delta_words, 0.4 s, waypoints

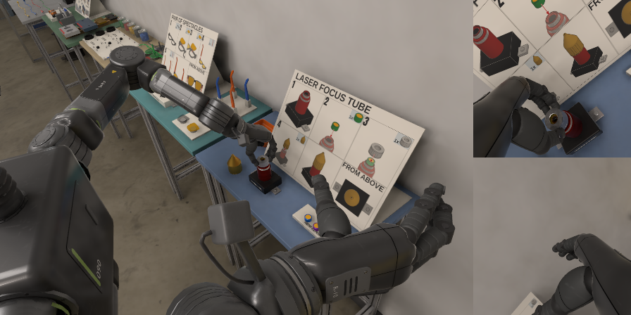R 110 284 243, 36 18 92, 93 -6 -35, 96, tips 15 -12 123, 21 106 124, 4 106 125, -13 107 122, -28 104 102. L -18 657 718, 0 100 -2, -88 -1 -48, 25, tips 15 -27 124, 24 -68 125, 6 -67 125, -10 -43 55, -22 -42 51. Base. Camera 756, -10 66 74, 99 14 0

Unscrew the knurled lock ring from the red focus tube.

R near 1 tipaway 0t500500500 L right 1 tipaway 1 ccw 51 tipleft 1 close 15t503476492i498513497m500511496r500500500l500500500 B500500500
